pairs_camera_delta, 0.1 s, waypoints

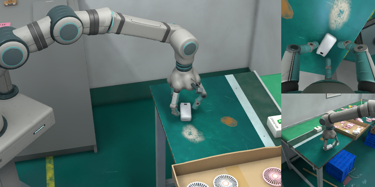R 164 47 1816, 3 79 62, -100 1 4, 72, tips 0 -46 179, 39 23 179, -40 23 179. Camera 1201, -3 -79 -61

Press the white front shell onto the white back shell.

position x=+6 y=-5 z=-7 rotation rx=+0.0 ry=-0.1 rz=+0.1 grip=-19 thumb thumb_x=+0 thumb_y=+12 thumb_z=+0 index index_x=-11 index_y=-6 index_z=+0 middle middle_x=+11 middle_y=-6 middle_z=+0
